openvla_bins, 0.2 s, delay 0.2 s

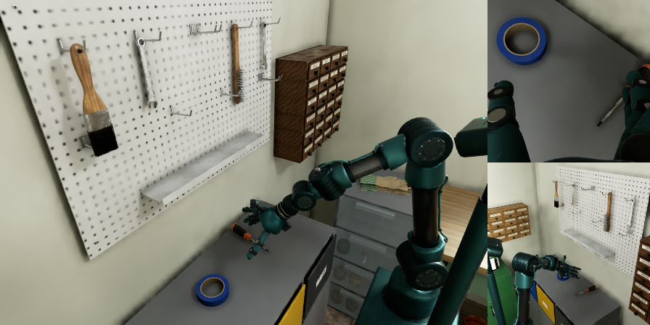R 23 256 1044, -66 62 42, -1 -57 82, 126, tips 0 -76 144, 35 102 129, 12 74 147, -12 74 147, -35 102 129. Camera 878, -3 -88 -47

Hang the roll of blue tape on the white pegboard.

103 152 117 124 134 123 255 128 128 128 128 128 128 128 128 128 128 128 128 128 128 128
